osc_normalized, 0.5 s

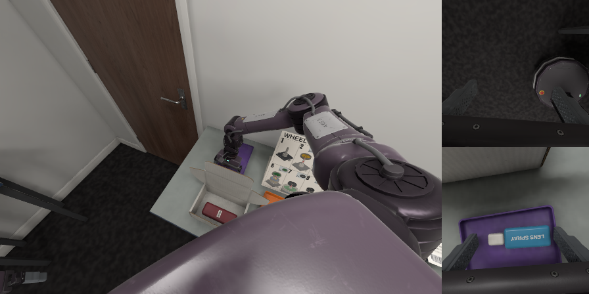R 440 -250 884, -19 30 -94, 85 53 0, 110. L 353 478 1045, 0 0 -100, 0 -100 0, 110. Base. Head -30 54. Camera 119 -35 1647, 51 -30 -81, -50 -87 0

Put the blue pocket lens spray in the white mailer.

[-0.047, -0.035, -0.022, 0.000, 0.000, 0.000, -1.00, -0.002, -0.001, 0.001, 0.000, 0.000, 0.000, -1.00, 0.000, 0.000, 0.000, 0.000, 0.000]
